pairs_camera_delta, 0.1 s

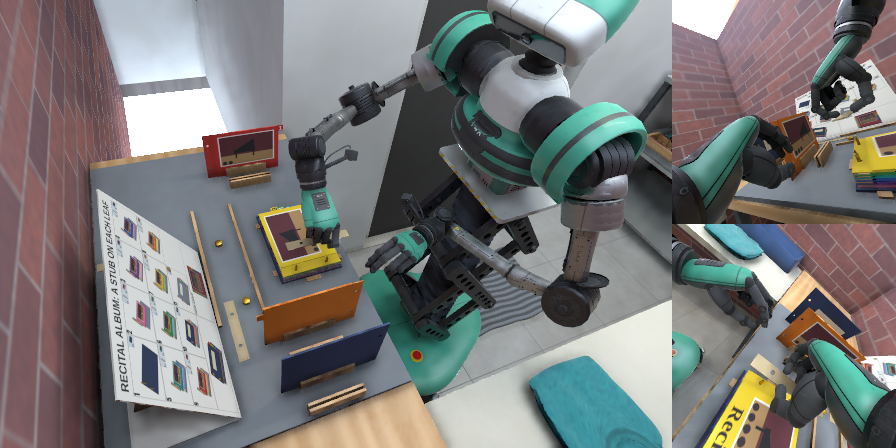R -28 37 981, -10 66 74, 39 71 -58, 9, tips 19 30 107, 19 63 108, 6 45 63, -10 43 56, -22 42 51. L 88 98 972, -75 65 8, 22 14 97, 13, tips 14 -33 124, 24 -60 125, 7 -60 125, -10 -40 66, -21 -39 59. Base. Camera 868, 11 -66 -74

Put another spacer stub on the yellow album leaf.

R: position x=-4 y=+12 z=+4 rotation rx=-0.1 ry=-0.1 rz=+0.1 grip=-9 thumb thumb_x=+0 thumb_y=+7 thumb_z=-4 index index_x=+1 index_y=-7 index_z=-3 ring ring_x=+0 ring_y=+0 ring_z=+0 little little_x=+0 little_y=+0 little_z=+0 | L: position x=+3 y=+9 z=-21 rotation rx=+13.2 ry=-10.0 rz=+2.1 grip=-1 thumb thumb_x=+0 thumb_y=+0 thumb_z=+0 middle middle_x=+0 middle_y=+0 middle_z=+0 ring ring_x=+0 ring_y=+0 ring_z=+0 little little_x=+0 little_y=+0 little_z=+0 | base forward=+0 left=+0 turn_left=+0.0
